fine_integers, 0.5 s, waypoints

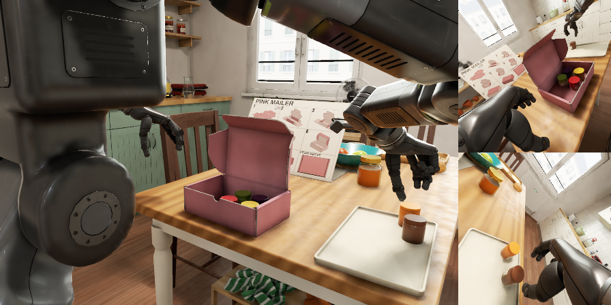R 557 -355 124, 9 -26 -96, 92 -35 18, 55, tips 16 12 124, 24 82 125, 7 82 126, -10 40 66, -21 39 60. L 390 242 153, 0 -25 -97, -84 52 -14, 76, tips 15 -1 124, 21 -92 125, 4 -92 125, -13 -93 122, -28 -94 107. Base. Camera -218 -454 353, 78 59 -22, 61 -79 1
55718,-35536,12379,23772,16072,-1022,5502,1553,1202,12434,2426,8189,12522,663,8220,12568,-963,3980,6612,-2084,3923,5953,39044,24225,15298,14454,-26370,3316,7585,1544,-149,12403,2060,-9236,12517,385,-9231,12532,-1253,-9307,12192,-2792,-9409,10744,0,0,0

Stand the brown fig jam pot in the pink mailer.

56525,-36499,12343,23927,15715,-1040,5850,1453,902,12434,2326,8389,12522,663,8420,12568,-968,3971,6611,-2136,3922,5887,39032,24216,15326,14452,-26373,3331,7563,1570,-78,12427,2056,-9232,12520,387,-9249,12533,-1250,-9323,12191,-2836,-9479,10706,11,-21,-2
